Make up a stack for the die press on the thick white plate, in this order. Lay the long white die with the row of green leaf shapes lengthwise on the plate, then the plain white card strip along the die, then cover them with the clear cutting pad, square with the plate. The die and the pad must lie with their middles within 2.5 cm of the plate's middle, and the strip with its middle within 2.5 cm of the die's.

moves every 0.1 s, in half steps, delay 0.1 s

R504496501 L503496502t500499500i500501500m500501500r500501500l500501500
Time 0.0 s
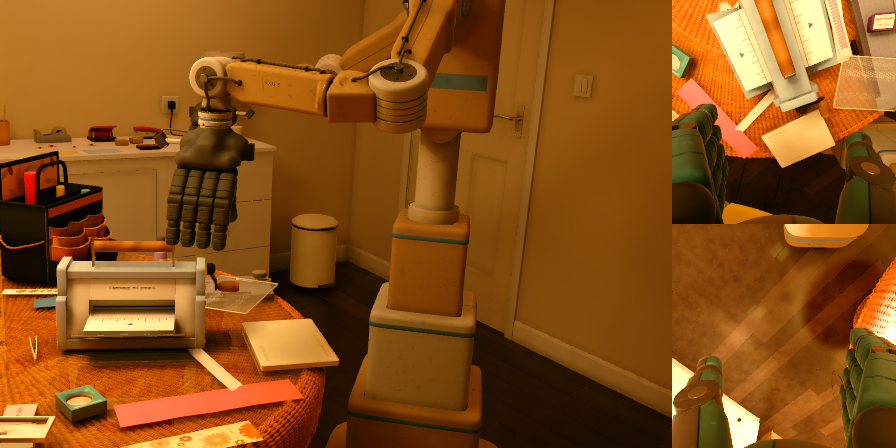C515 R419605797501600501481501402157t500404681i543593684m514593684r486593684l457593684e502537786 L449596591500600500519500598156t500597680i543407683m514407683r486407683l457407683e531531572

L495492507t500494500i500506500m500506500r500506500l500506500
L483486515500498500500t500488500i500512500m500512500r500512500l500512500
L465476527500494500500t500488500i500512500m500512500r500512500l500512500
L444466539501494503500t500489500i500511500m500511500r500511500l500511500
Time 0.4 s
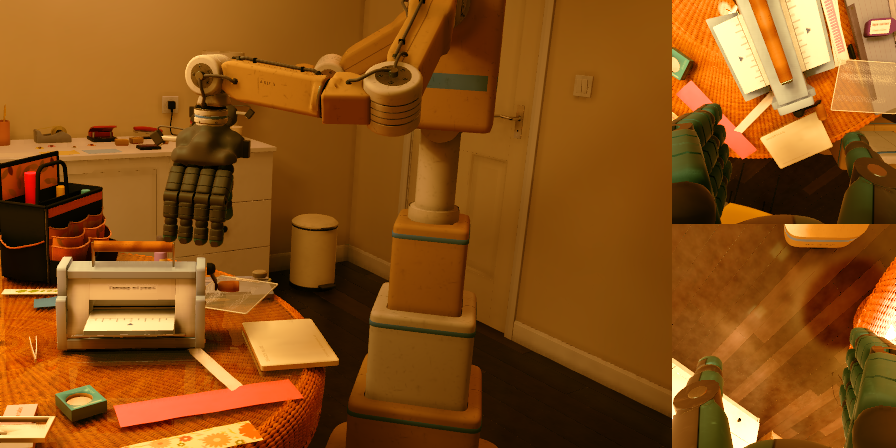C515 R419605797501600501481501402157t500404681i543593684m514593684r486593684l457593684e501537786 L446594593500600500518500598149t500590681i543415684m514415684r486415684l457415684e528533573

L427458549501492503500t500490499i500511500m500511500r500511500l500511500
L417454557501490503500t500490500i500511500m500511500r500511500l500511500
R506496502 L414452562501490503500t500490500i500511500m500511500r500511500l500511500
L414450562503490502500t500490500i500511500m500511500r500511500l500511500
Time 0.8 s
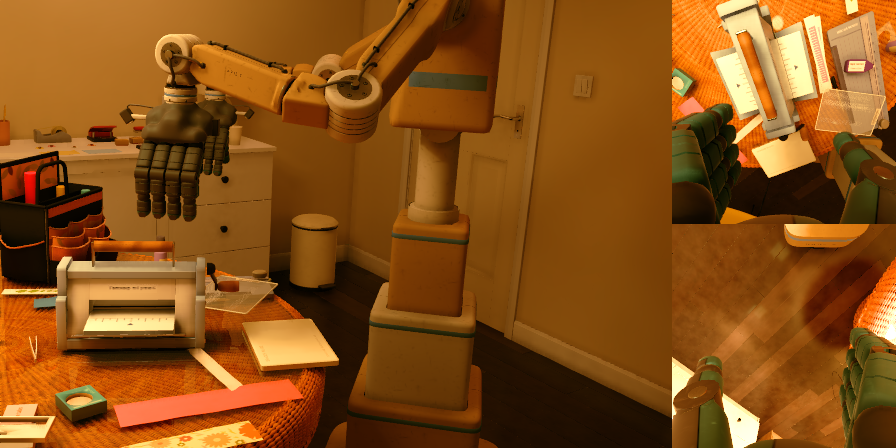C515 R418605797501600501481501402157t500404681i543593684m514593684r486593684l457593684e501537786 L428586604499600502511498599124t500578681i543428684m514428684r486428684l457428684e512538585

L415448563503488502500t500490500i500511500m500511500r500511500l500511500
L418446562502488504500t500490500i500511500m500511500r500511500l500511500
L420444564501490503500t500490500i500511500m500511500r500511500l500511500
L421442565501490503500t500490500i500511500m500511500r500511500l500511500
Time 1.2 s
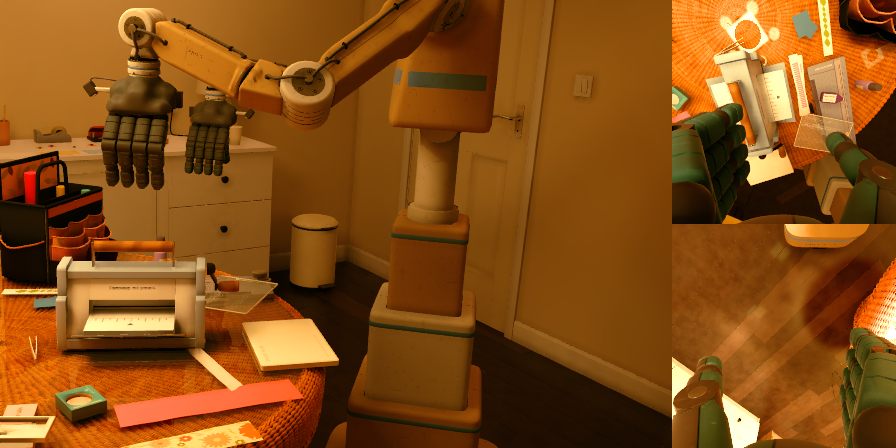C515 R419605797501600501481501402157t500404681i543593684m514593684r486593684l457593684e502538786 L411576616498600504503496600104t500569681i543439684m514439684r486439684l457439684e491536601

L423440569499490504500t500490500i500511500m500511500r500511500l500511500
L428436569498488503500t500490500i500512500m500512500r500512500l500512500
L432432570497488505500t500490500i500512500m500512500r500512500l500512500
L436430572495490507500t500490500i500512500m500512500r500512500l500512500
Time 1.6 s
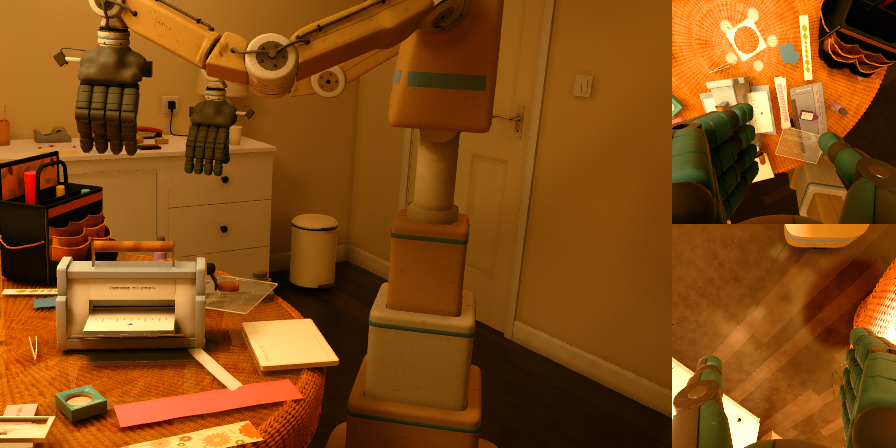C515 R419605797501600501481501402157t500404681i543593684m514593684r486593684l457593684e502538786 L390562632497600504493495600079t500558681i543453684m514453684r486453684l457453684e474525620

L438428572496490509500t500489500i500513500m500513500r500513500l500513500
L441426571496490512500t500489500i500513500m500513500r500513500l500513500
L450432565498490513500t500488499i500513499m500513499r500513499l500513499
L459442556500492514500t500488500i500513500m500513500r500513500l500513500
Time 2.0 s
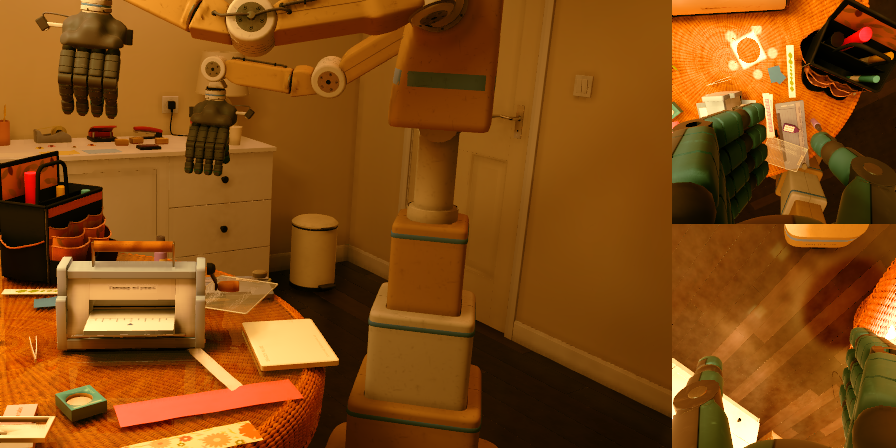C515 R419605797501600501481501402157t500404681i543593684m514593684r486593684l457593684e502538786 L375547648492600502486497599053t500548681i543468684m514468684r486468684l457468684e463506637

L469454542501494516500t500487500i500511500m500511500r500511500l500511500
L482468526504496512500t500488500i500505500m500505500r500505500l500505500
L495484511t500487500i500504500m500504500r500504500l500504500
L503492502t500487500
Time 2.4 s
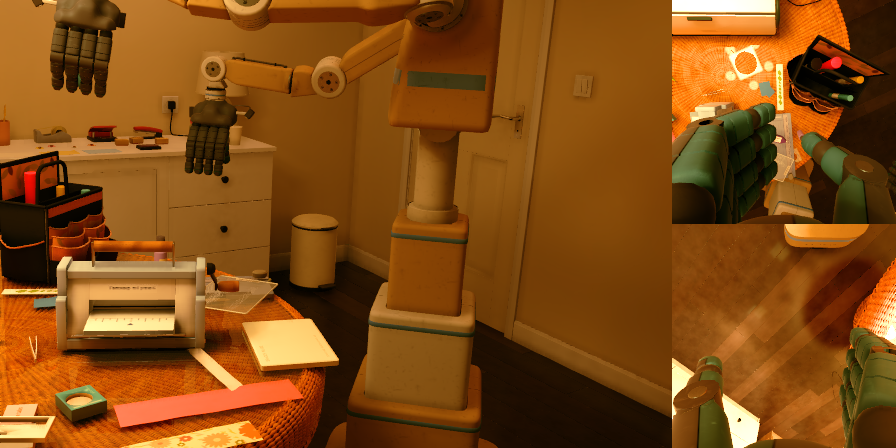C515 R419605797501600501481501402157t500404681i543593684m514593684r486593684l457593684e502538786 L368539656485599503482494598030t500535681i543479684m514479684r486479684l457479684e460494646

L510496500t500498500
Lt500494498i500503499m500503499r500503499l500503499
Lt500496500i500501500m500501500r500501500l500501500
R506498499 L514498500t500494500
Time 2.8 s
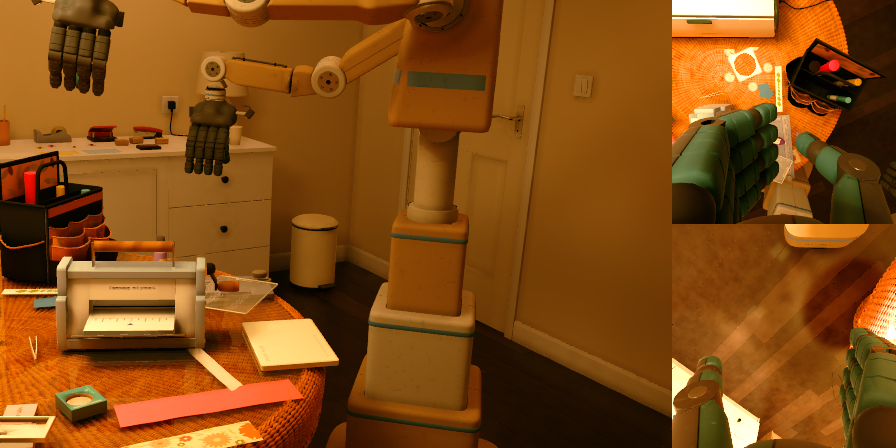C515 R419605797501600501481501402157t500404681i543593684m514593684r486593684l457593684e502538786 L367539656484599503483494598020t500528680i543482683m514482683r486482683l457482683e460492647

R506502499e485486497 L514504500i500499500m500499500r500499500l500499500e498492511
R506510499e485494497 L513512502t500497499i500501500m500501500r500501500l500501500e499498512
R506516502e485500497 L512518501t500498500i500499500m500499500r500499500l500499500e498500513
R506522502e485506497 L512522501e498502513
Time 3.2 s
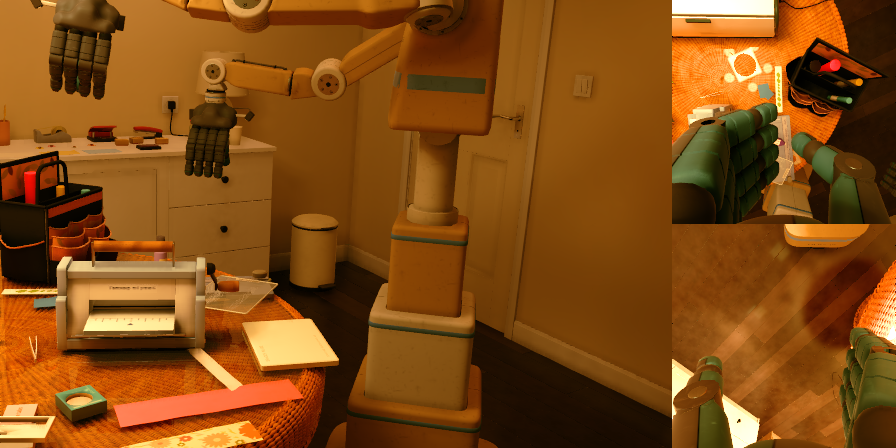C515 R419607797501600501481501402157t500404681i543593684m514593684r486593684l457593684e502540786 L367541656483599503483494598015t500523680i543482683m514482683r486482683l457482683e460495646

R504528501e485512497 L512528501t500499500i500499500m500499500r500499500l500499500e498510513
R506534499e485520497 L512534501e498516513
R506538499e485524497 L513540499e498522513
R506544499e485524497 L513546499e498528511
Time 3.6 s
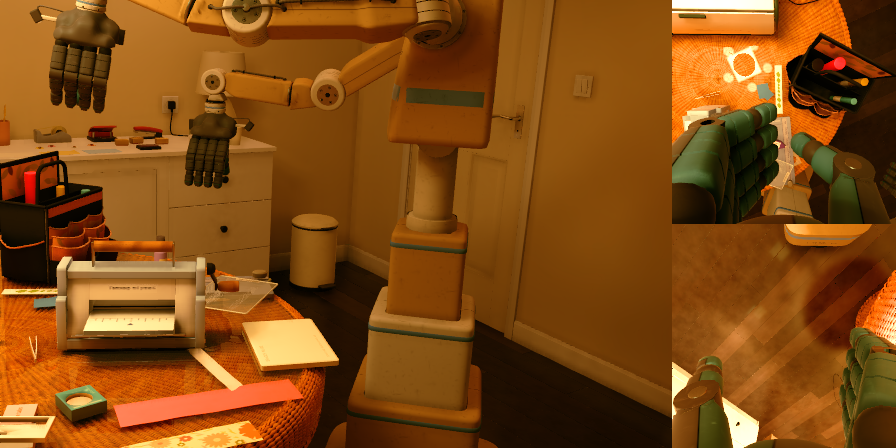C515 R419615797501600501481501402157t500404681i543593684m514593684r486593684l457593684e502547786 L367549656484599503483494598015t500523680i543481684m514481684r486481684l457481684e460502646

R506550499e485522497 L512550501e498532511
R504546501e485522497 L512546501e498528513
R506542502e485524497 L512542501e496524512
R507538500e487524498 L511538502e496522512
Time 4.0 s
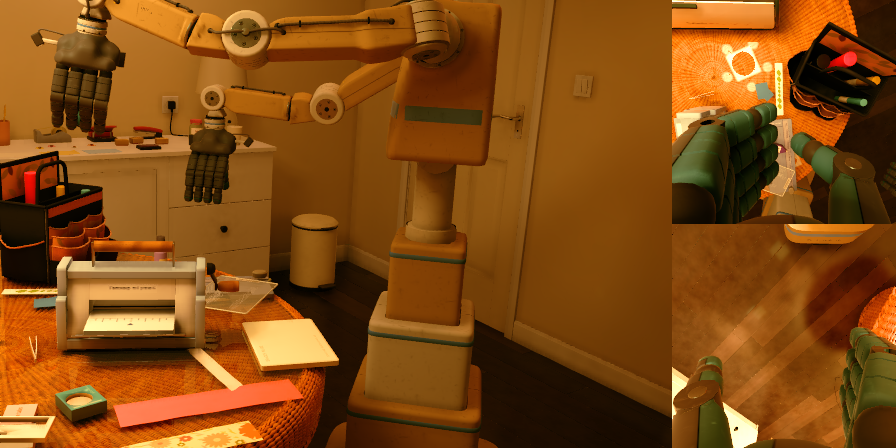C515 R419625797501600501481501402157t500404681i543593684m514593684r486593684l457593684e502557786 L367559656484599503482494598015t500523680i543481684m514481684r486481684l457481684e460514646

R507536500e487524498 L511536502e496520512
R506536499e485524497 L512536501e496522512
R504538501e485524497 L510538500e496524512
R504540501e485526497 L510540500e496526512
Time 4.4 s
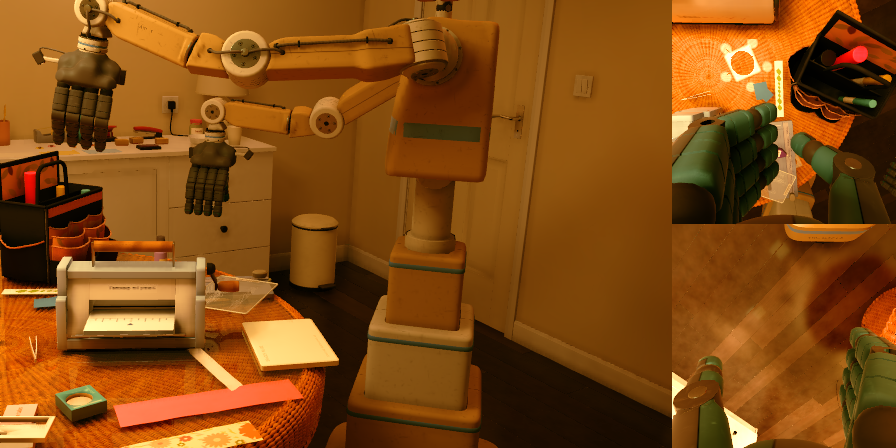C515 R419636797501600501481501402157t500404681i543593684m514593684r486593684l457593684e502567786 L367569656484599503483494598015t500523680i543481684m514481684r486481684l457481684e460523646

R504540501e487526498 L509540501e496526512
R506536499e487526498 L509538501e496526512
R506536499e487526498 L510538500e495526511
R504538501e487526498 L510536500e496526509
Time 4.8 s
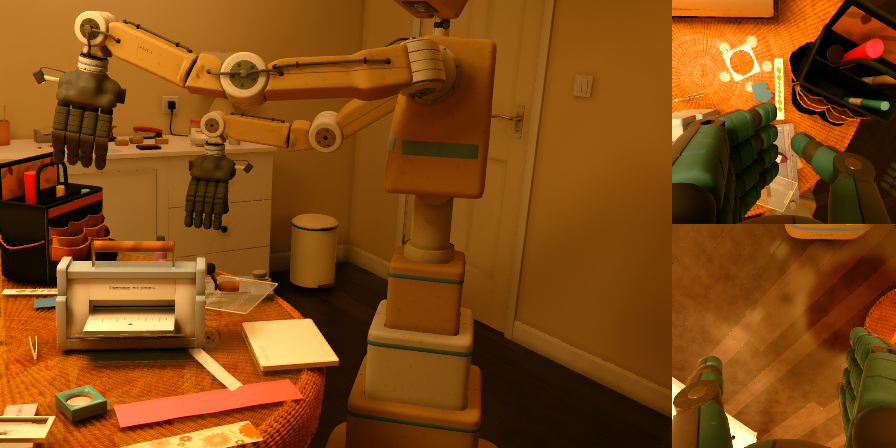C515 R419645797501600501481501402157t500404681i543593684m514593684r486593684l457593684e502577786 L367579656484599503483494598015t500523680i543481684m514481684r486481684l457481684e459534646

R504540501e487528498 L509540501e495528511
R504538501e487528498 L509540501e495528511
R506540499e487528498 L509540501e496530509
R506538499e487528498 L509538501e496528509
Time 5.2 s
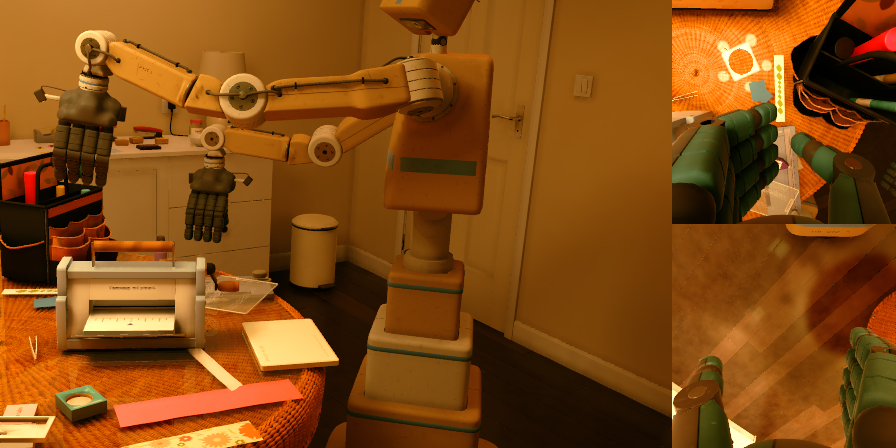C515 R419655797501600501481501402157t500404681i543593684m514593684r486593684l457593684e502587787 L367589656484599503483494598015t500523680i543481684m514481684r486481684l457481684e459545645

R506536499e487528498 L510536500e495528511
R504534501e486526500 L508534498e493526510
R504534501e486526500 L507534500e493526510
R504536501e486528500 L506538502e495528511
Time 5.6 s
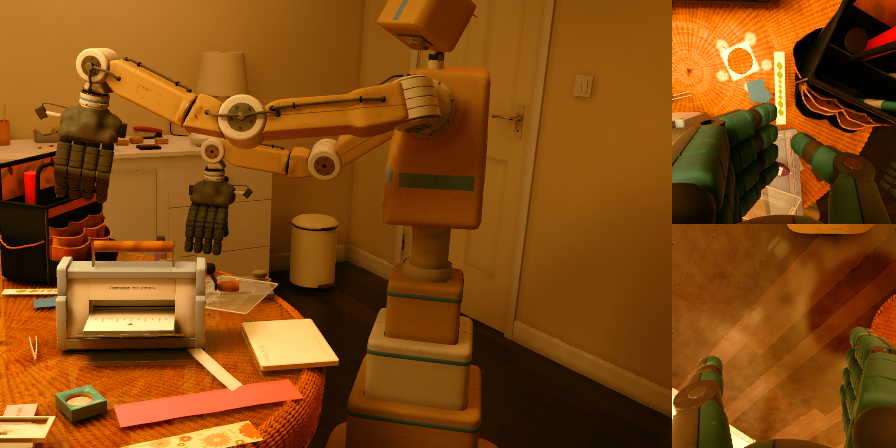C515 R419664797501600501481501402157t500404681i543593684m514593684r486593684l457593684e502597787 L367598656484599503483494598015t500523680i543481684m514481684r486481684l457481684e459555644

R504536501e486530500 L506538502e493530510
R504538501e486532500 L507538500e493532510
R503538499e487532498 L507538500e494532508
R504540498e487532498 L507538500e493534510
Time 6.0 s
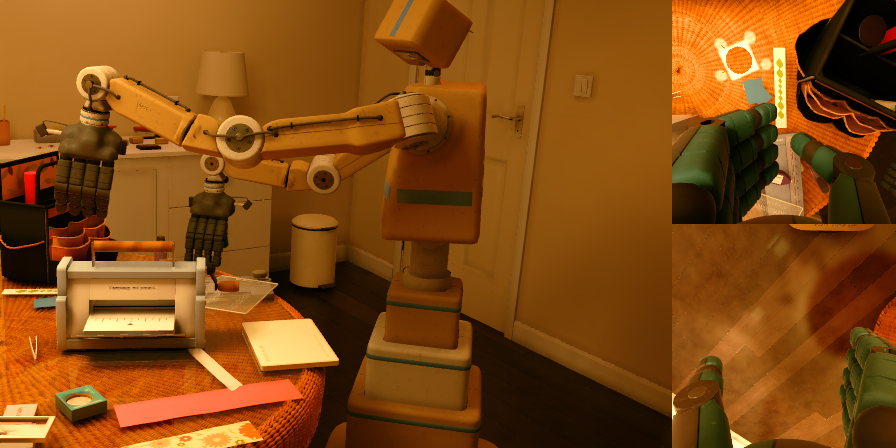C515 R419672797501600501481501402157t500404681i543593684m514593684r486593684l457593684e502607787 L367606656484599503482494598015t500523680i543481684m514481684r486481684l457481684e458566644

R506538499e488532499 L506536502e493532510
R504534501e487530501 L506532502e493530510
R503532502e487530501 L506532502e492530509
R503536499e487532501 L504536501e492532509
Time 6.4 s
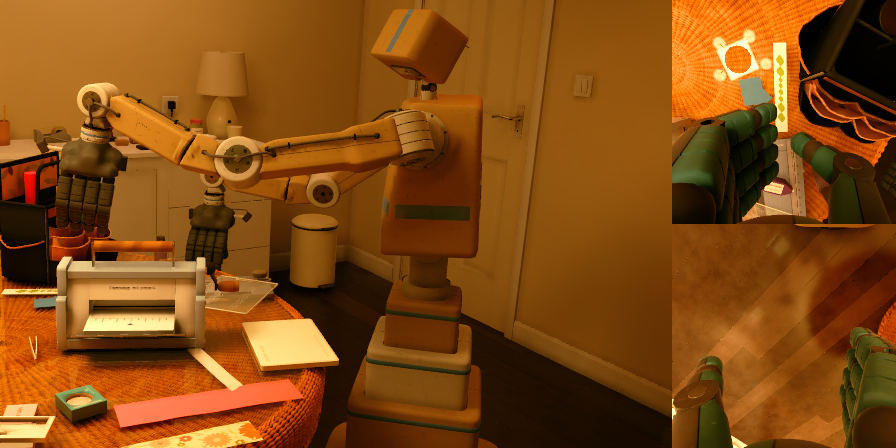C515 R419682797501600501481501402157t500404681i543593684m514593684r486593684l457593684e502617788 L368616656484599503483494598015t500523680i543481684m514481684r486481684l457481684e457576643

R504538498e487534501 L504538501e492536509
R503536499e487534501 L504538501e493538507
R504536501e487536501 L506536499e493538507
R504536501e487536501 L507536500e491538506
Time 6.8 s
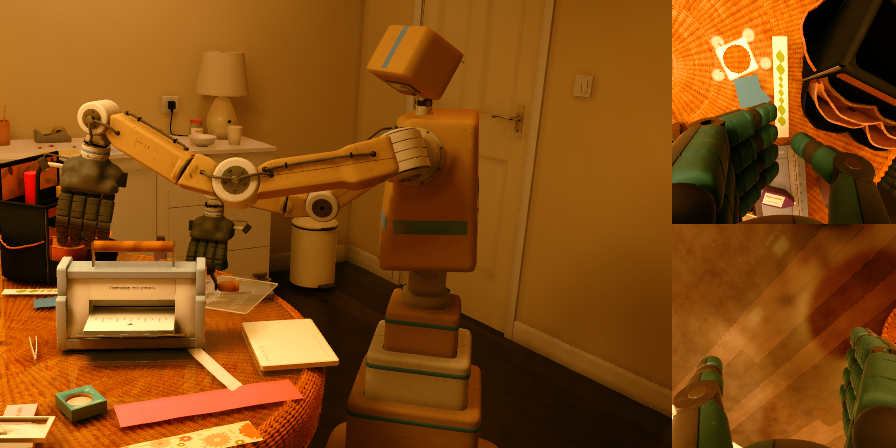C515 R419691797501600501481501402157t500404681i543593684m514593684r486593684l457593684e502628788 L367625656484599503483494598015t500523680i543481684m514481684r486481684l457481684e456587642

R503536499e487536501 L506536502e491538506
R503534499e487536501 L504532501e490536508
R503526499e488536504 L503526499e490532508
R502520501e488530504 L504518501e490526508
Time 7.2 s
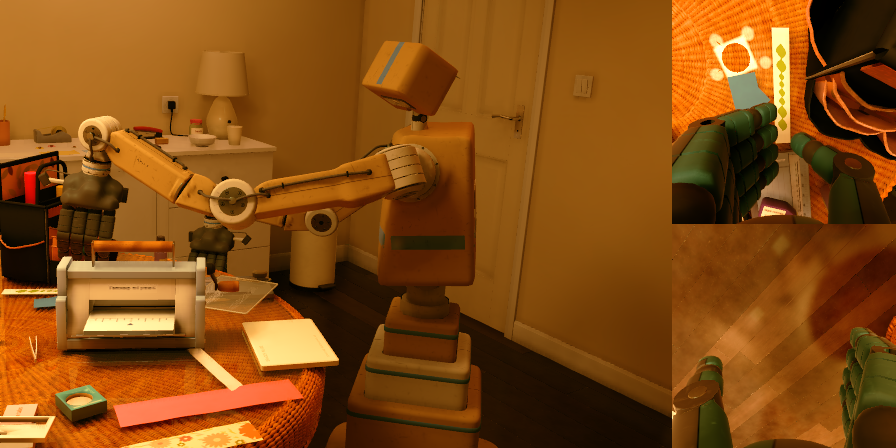C515 R419699797501600501481501402157t500404681i543593684m514593684r486593684l457593684e502638789 L368633656483599503483494598015t500523680i543481684m514481684r486481684l457481684e455599641

R502514501e487516501 L506512502e493516507
Re488502499 L504504501e494504508
hold
L504498501
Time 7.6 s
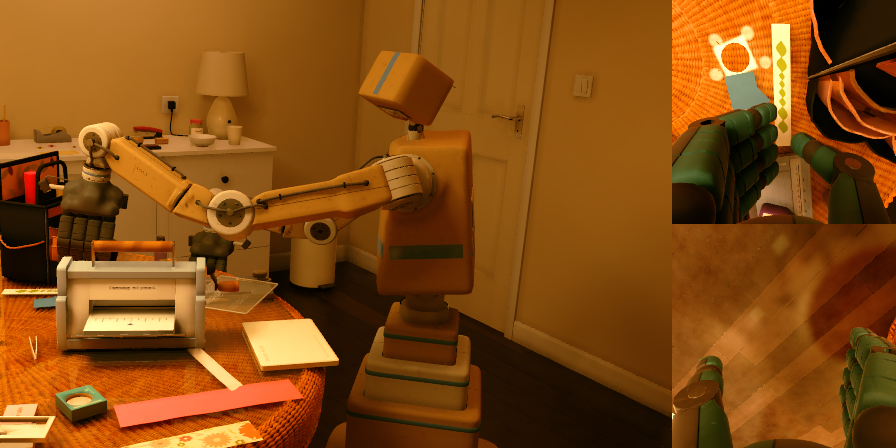C515 R419702797501600501481501402157t500404681i543593684m514593684r486593684l457593684e501645789 L368636656483599503483494598015t500523680i543481684m514481684r486481684l457481684e454605641

hold
hold
hold
L504514501501498496500
